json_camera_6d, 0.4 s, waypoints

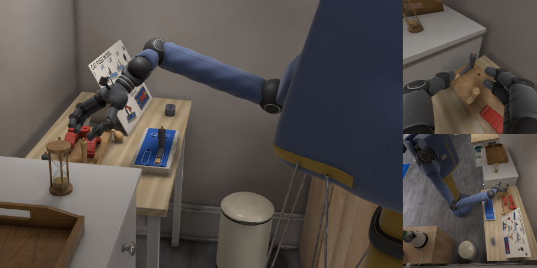R -356 -14 1497, -60 74 -29, -71 -34 62, 62, tips 0 -43 177, 15 41 178, -15 41 178. Base. Camera 801, 6 -91 -41
{"arm": {"position": [-0.356, -0.014, 1.497], "rotation": [-0.360, -0.577, -0.733, -0.713, -0.336, 0.615], "gripper": 0.062, "thumb": [0.000, -0.043, 0.177], "index": [0.015, 0.041, 0.178], "middle": [-0.015, 0.041, 0.178]}, "base": [0.000, 0.000, 0.000]}

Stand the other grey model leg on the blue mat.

{"arm": {"position": [-0.445, 0.004, 1.444], "rotation": [-0.112, -0.496, -0.861, -0.958, -0.177, 0.227], "gripper": 0.061, "thumb": [0.000, -0.043, 0.177], "index": [0.015, 0.041, 0.178], "middle": [-0.015, 0.041, 0.178]}, "base": [0.000, 0.000, 0.000]}
